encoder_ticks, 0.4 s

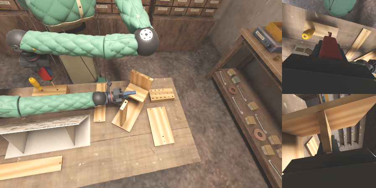R joints 43 36 -87 105 63 14 73, 634 107 158, 36 93 0, 0 0 100, 16. L joints 75 -5 -105 120 71 -86 102, 319 -256 234, -2 1 -100, 43 90 1, 42. Torso joints 890. Base. Camera 950 -182 868, -35 39 -85, 58 80 13
2534,2461,1060,3239,2761,2210,2882,16,2900,1993,856,3412,2856,1065,3205,42,890,0,0,2048

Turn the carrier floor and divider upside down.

2535,2461,1058,3237,2760,2212,2884,0,2901,1995,856,3414,2856,1064,3206,32,890,0,0,2048
